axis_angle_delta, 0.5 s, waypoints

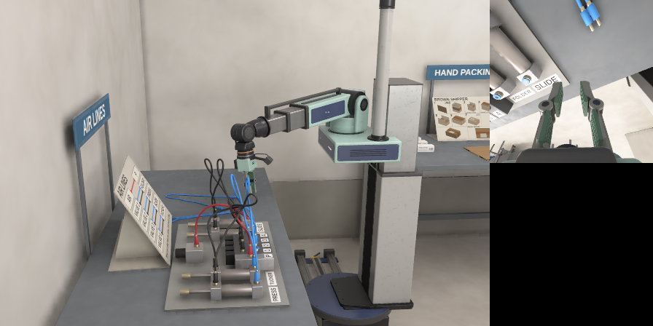R 511 389 940, -12 6 -99, -46 -89 0, 26. Base. Camera 632 2211 1591, -5 -96 -28, -100 6 -1

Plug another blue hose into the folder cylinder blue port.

position: 14.7 -14.0 -5.2; rotation: 0.52 0.75 -0.40 37.3
base: 0.0 0.0 0.0
